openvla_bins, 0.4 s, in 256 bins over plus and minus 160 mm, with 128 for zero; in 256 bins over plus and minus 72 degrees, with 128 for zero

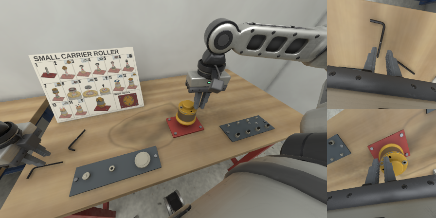R 128 -14 391, 1 71 70, -100 7 -6, 12. L -405 164 364, 0 72 70, -20 -68 70, 22. Base. Camera 420, 0 -71 -70

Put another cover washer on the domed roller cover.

115 129 128 127 118 117 21 128 128 128 128 128 128 50 128 128 128
